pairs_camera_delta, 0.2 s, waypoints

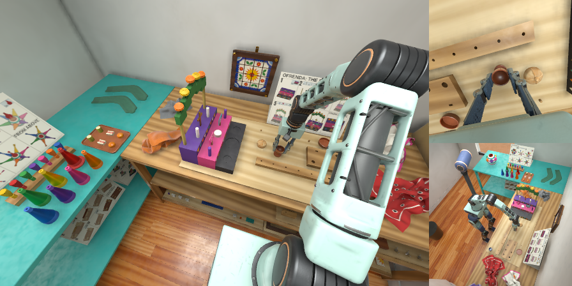R 337 28 847, 0 62 79, -95 -24 19, 41. Base. Camera 751, 0 -62 -79

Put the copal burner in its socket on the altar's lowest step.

position x=+0 y=-3 z=-4 grip=-4 | base forward=+0 left=+0 turn_left=+0.0
